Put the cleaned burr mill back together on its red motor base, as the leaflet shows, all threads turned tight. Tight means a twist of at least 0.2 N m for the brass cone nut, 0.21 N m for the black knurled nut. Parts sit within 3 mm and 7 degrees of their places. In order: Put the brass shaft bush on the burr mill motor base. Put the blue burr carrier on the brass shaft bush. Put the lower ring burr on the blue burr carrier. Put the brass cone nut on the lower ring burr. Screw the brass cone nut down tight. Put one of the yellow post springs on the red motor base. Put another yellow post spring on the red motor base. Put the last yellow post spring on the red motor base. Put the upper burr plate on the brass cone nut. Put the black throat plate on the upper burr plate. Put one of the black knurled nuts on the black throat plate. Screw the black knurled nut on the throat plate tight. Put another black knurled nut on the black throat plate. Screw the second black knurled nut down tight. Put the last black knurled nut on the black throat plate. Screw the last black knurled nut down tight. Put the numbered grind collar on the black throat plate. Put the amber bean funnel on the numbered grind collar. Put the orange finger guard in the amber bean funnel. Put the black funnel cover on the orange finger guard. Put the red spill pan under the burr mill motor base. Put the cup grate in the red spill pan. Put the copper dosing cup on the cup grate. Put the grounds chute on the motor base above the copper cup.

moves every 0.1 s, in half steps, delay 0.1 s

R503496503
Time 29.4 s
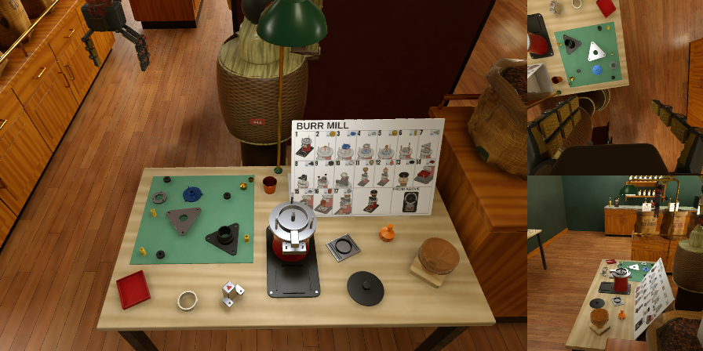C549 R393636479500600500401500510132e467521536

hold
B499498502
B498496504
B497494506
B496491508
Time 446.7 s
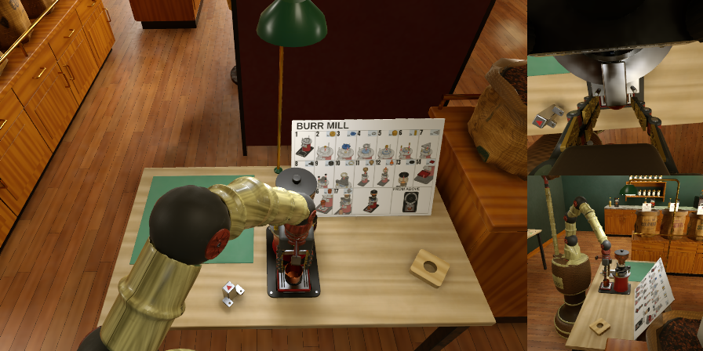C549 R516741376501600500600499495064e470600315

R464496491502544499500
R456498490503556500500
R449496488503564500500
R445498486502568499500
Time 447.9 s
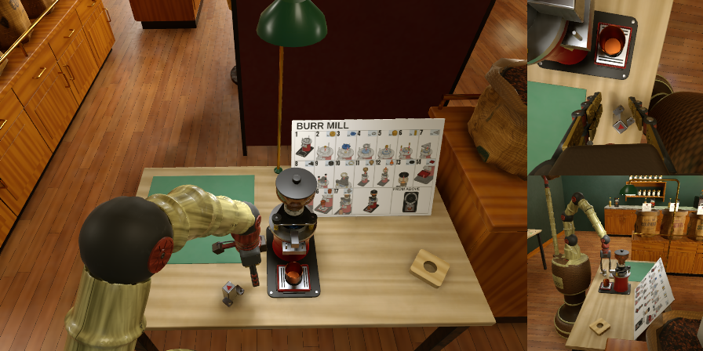C549 R485741369506600500513499401054e453594306

R452498485500562500500
R457498489500556500500
R463498489500550500500
R468498490499542498500
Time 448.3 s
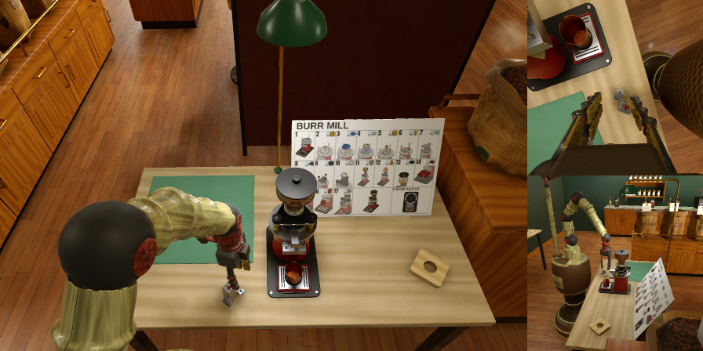C549 R476741367507600498472500404054e448593304

R471498490500536500500
R478498492500530500500
R482496494500524500500
R488496495500516500500
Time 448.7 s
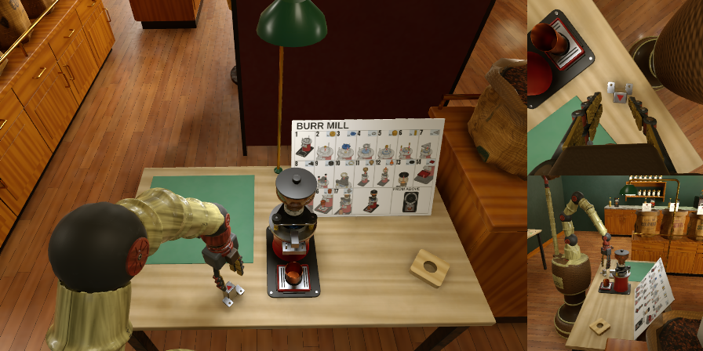C549 R468741365507600495443500418054e446593303

R492498496500512500500
R495498497
R496496498500504500500
hold
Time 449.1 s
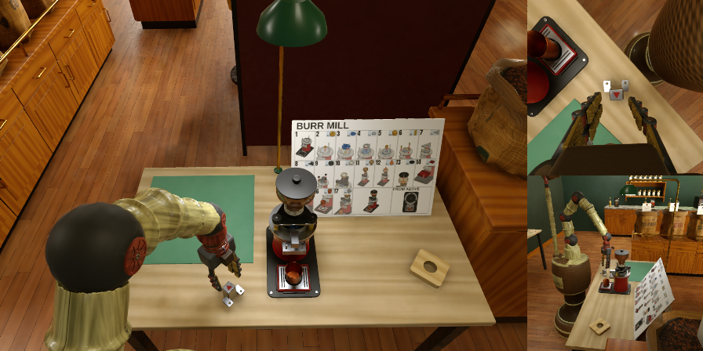C549 R466741365507600494435500424054e445593303

hold
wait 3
R503498497
hold
R502498496
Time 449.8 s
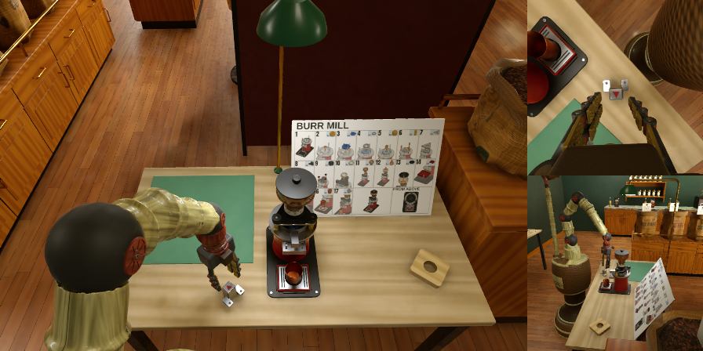C549 R466741365507600494434500425054e445593303

hold
hold
R502510493
R504524489
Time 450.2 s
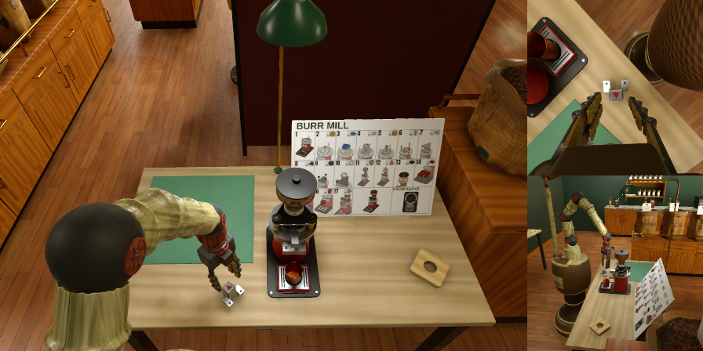C549 R466741365507600494434500425054e445593303

R504536489
R502540493
R499536496
R500524497501500502500
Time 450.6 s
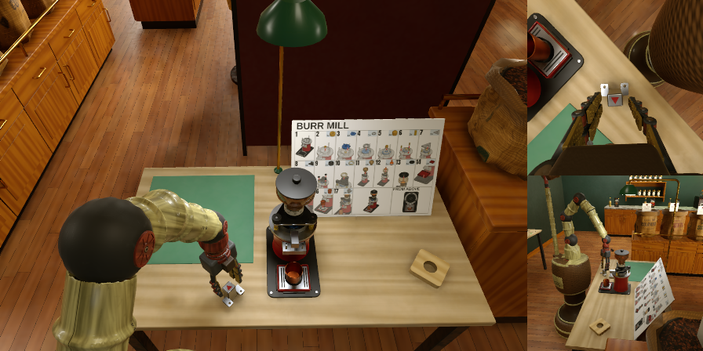C549 R467749363507600494434500425054e447596307

R500514497
R500506497
R500502497
hold
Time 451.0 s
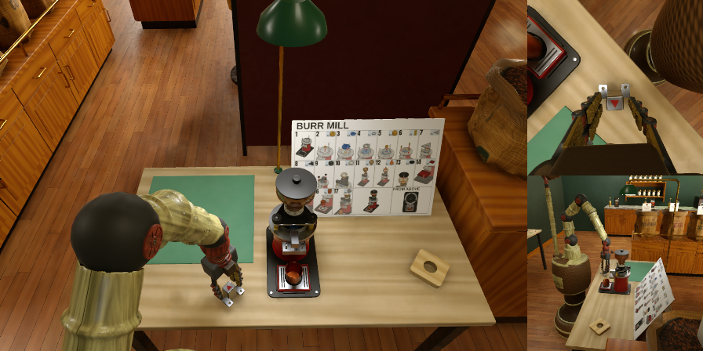C549 R467753363506600494434500425054e448598311

hold
R502496499500500500468
hold
hold
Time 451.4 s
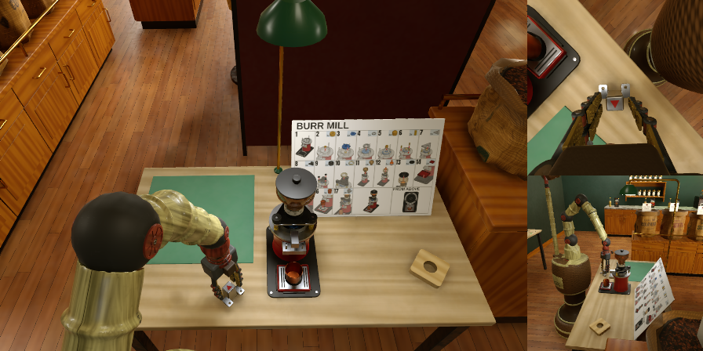C549 R467753363506600494434500425054e448598311

hold
hold
hold
hold
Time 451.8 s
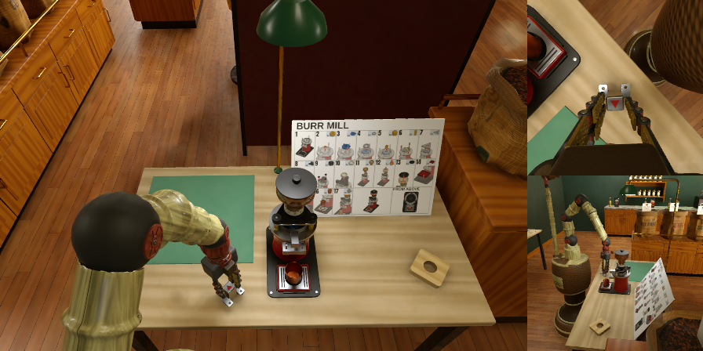C549 R467753363506600494434500425037e448598311

hold
hold
hold
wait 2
R500482497500498500500
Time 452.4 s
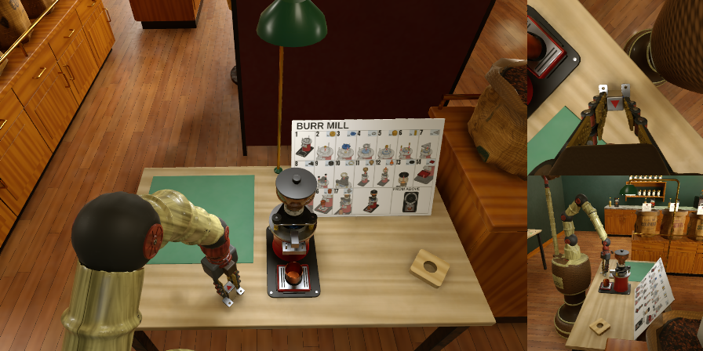C549 R467753363506600494434500425033e448598311

R503468497500496500500
R510462500502488499500
R517466499500480500500
R525470503500470500500
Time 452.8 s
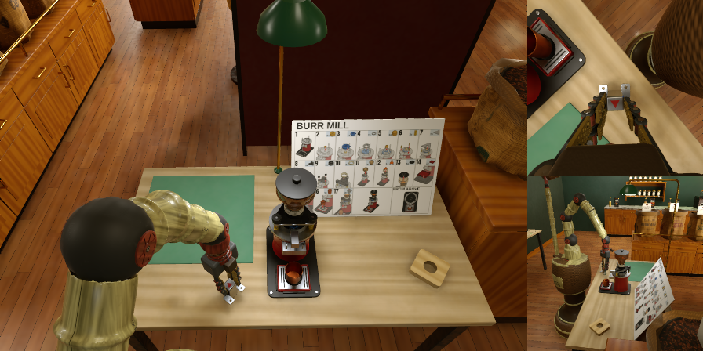C549 R468748363507600495438500422033e447596307

R532470505500460500500
R541468503499448498500
R549464504499438498500
R553460505500432500500
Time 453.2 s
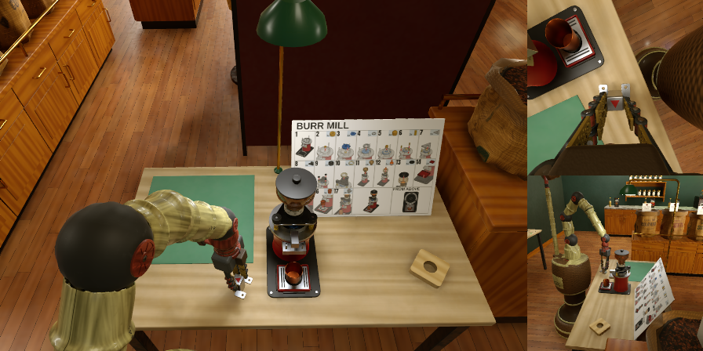C549 R474742364508600497463500407033e448594303

R553458505500430500500
R556456506499428498500
R556456506499426498500
R558458507499426498500
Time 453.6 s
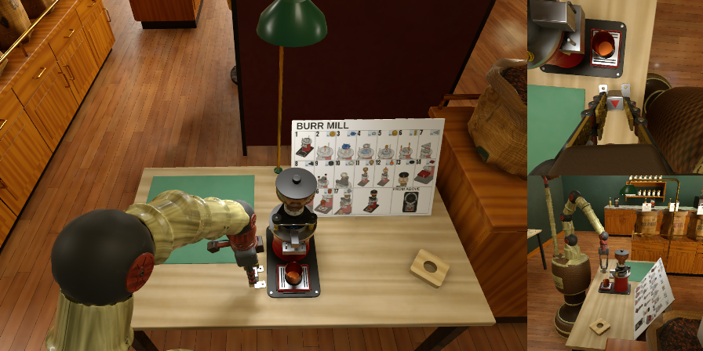C549 R487733366508600501520500402033e450591299

R556458506500426497500
R556458506502428499500
R556456506500428500500
R555458504499430498500
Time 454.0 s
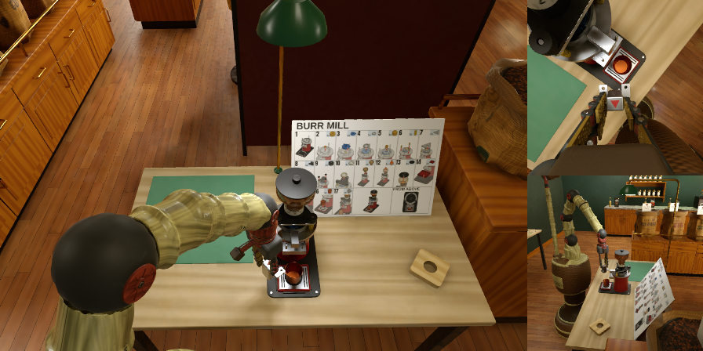C549 R499724368506600506567500426033e451589296

R551462505500434497500
R545466505502440499500
R541468503500446500500
R535472502499452498500
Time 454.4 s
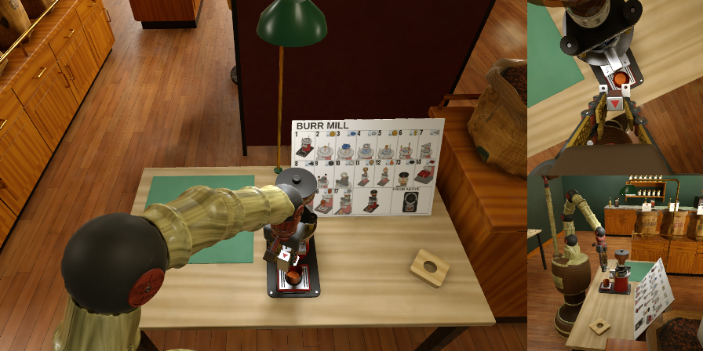C549 R510717369503600509594500465033e454589295

R531474503500458497500
R525480503502466499500
R519484505500472500500
R514494517500480500500
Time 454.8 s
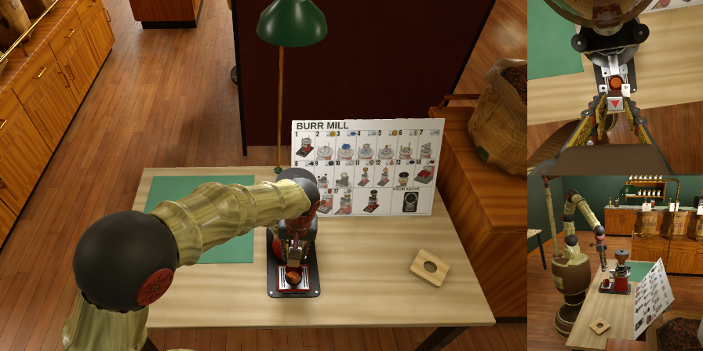C549 R516713370501600510600500493033e457589296

R510502528500488500500
R504506530500494500500
R500504528
R497502518
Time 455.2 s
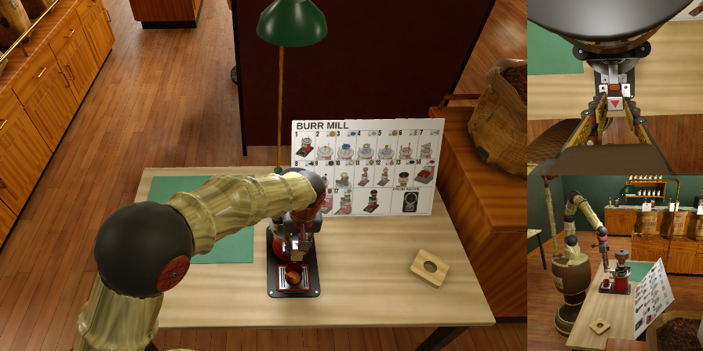C549 R518714376500600509600500501033e461590301

R498500510
hold
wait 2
R499496498
hold
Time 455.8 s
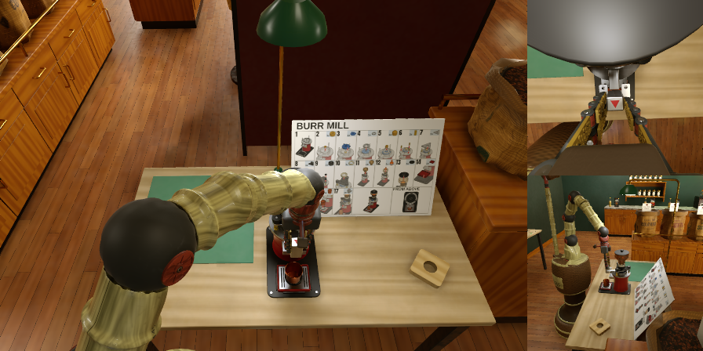C549 R518714378500600510600500501033e461591302

R497496500
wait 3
R499498498
R498500501
R498502501
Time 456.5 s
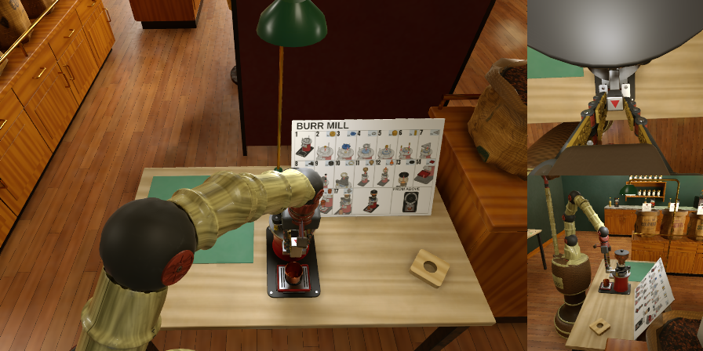C549 R518714378500600509600500501033e461591302

R498506501
R499508498
R499508498
R500506497
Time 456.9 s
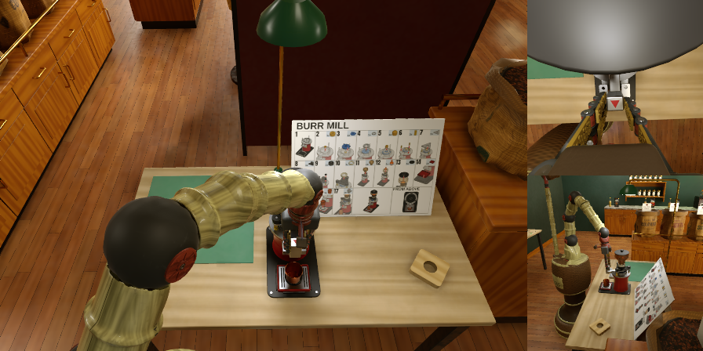C549 R518716379500600509600500501033e462592304

R500506497
R499508498
R499508498
R499508498
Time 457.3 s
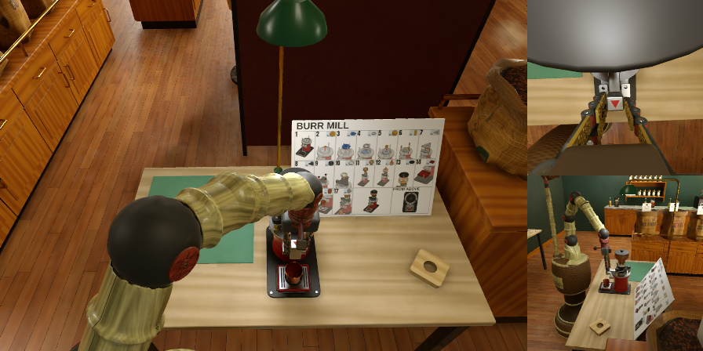C549 R518719379500600509600500501033e463592304

R500508497
R499506498
R499506498
R499508498
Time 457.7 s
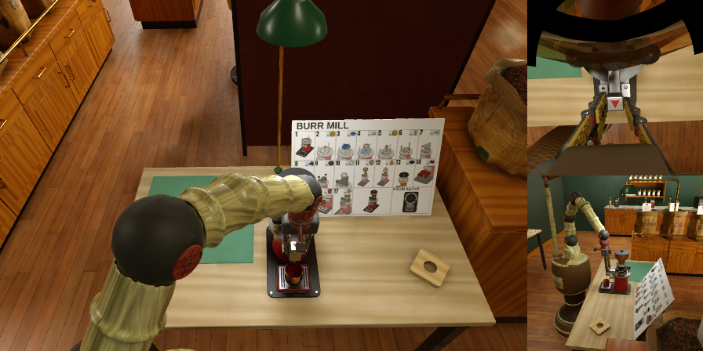C549 R518721378500600509600500501033e463593305

R499508498
R497508497
R497506497
R499508498
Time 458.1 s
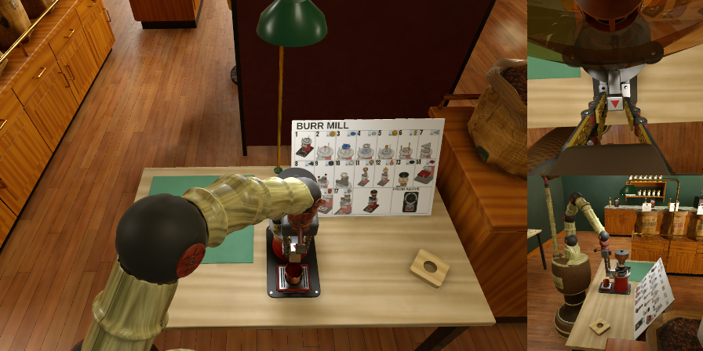C549 R518723379500600509600499501033e464593306

R499508498
R499506498
R499496498
hold
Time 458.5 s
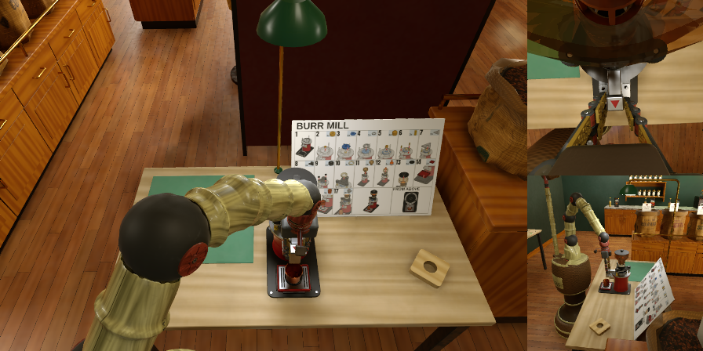C549 R518725378500600510600499501033e465594307

hold
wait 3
R499498498500500500510
hold
hold
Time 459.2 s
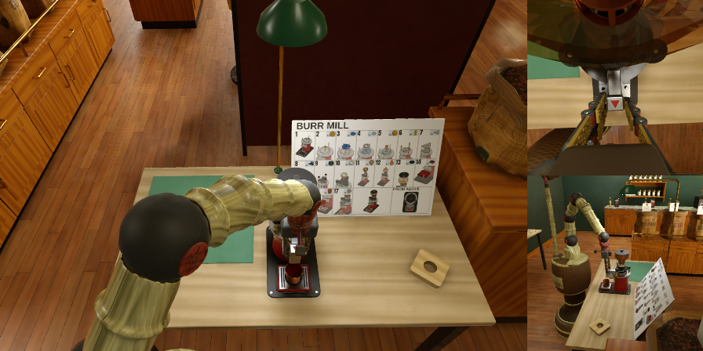C549 R518725379500600509600499501033e465594307

hold
hold
hold
hold
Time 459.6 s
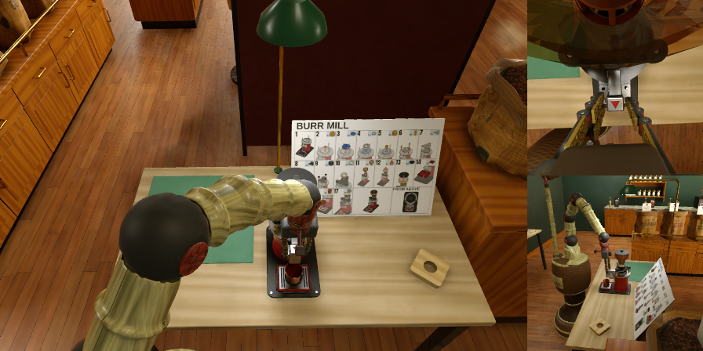C549 R518725379500600509600500501043e465594307

hold
R499480493
R499462483
R501444463497500500500
R500438443494500499540
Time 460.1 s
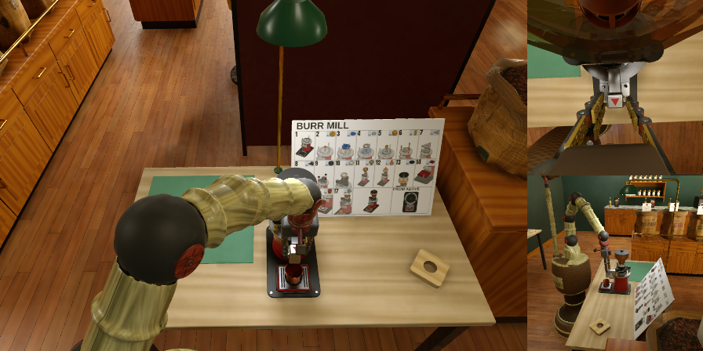C549 R518722377500600509600499501043e463593304

R500438425493500501540
R501444416490500500540
R501452422490500500540
R501460438491500502540
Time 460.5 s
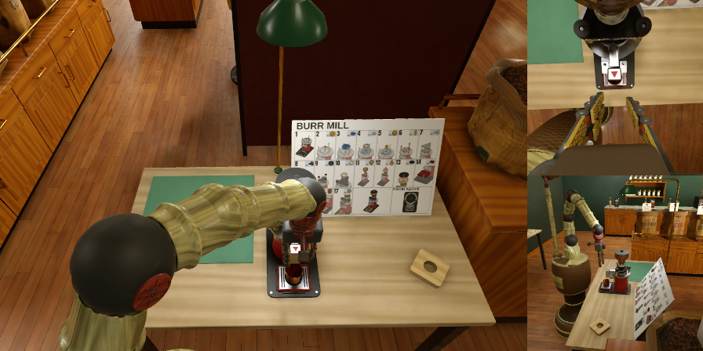C549 R518709363500600505600499501048e456588293

R500472453493500501540
R501480466494500499540
R498486478496500501540
R497490487498500501540
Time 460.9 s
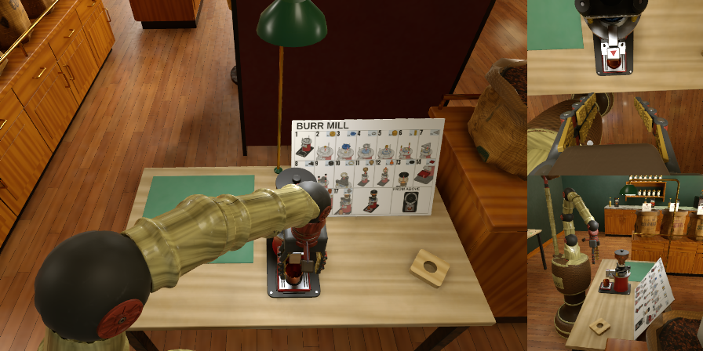C549 R518704353500600501600500502077e452586287

R499496493498500501540
R499496496499500498533
hold
R499498498500500500500
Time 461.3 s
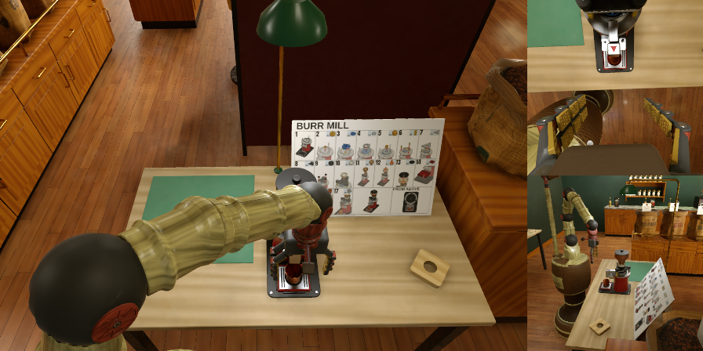C549 R518702351500600500600500502116e451585287

R499498498
hold
hold
hold
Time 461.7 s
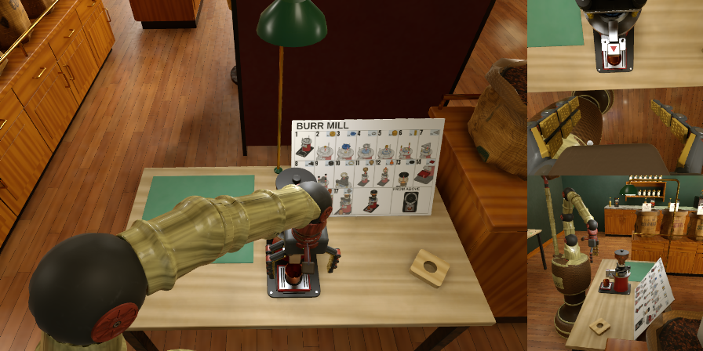C549 R518702351500600500600500502132e451586287

hold
hold
hold
hold
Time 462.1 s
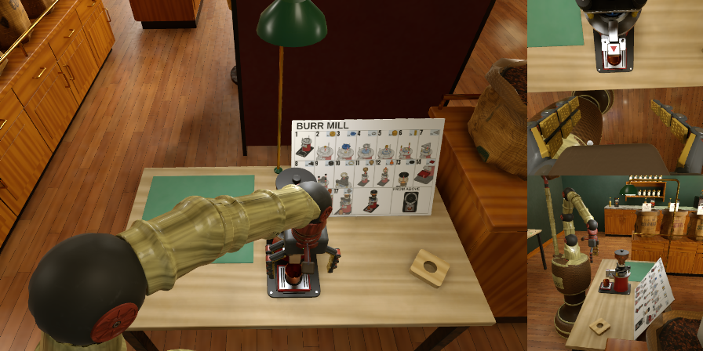C549 R518702351500600500600500502132e451585287

hold
hold
hold
hold
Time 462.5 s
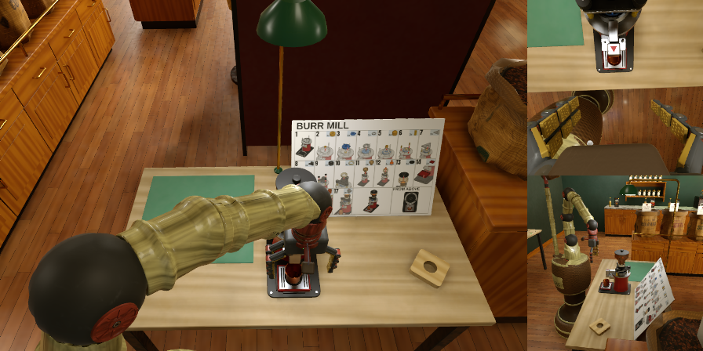C549 R518702351500600500600500502132e451585287

done
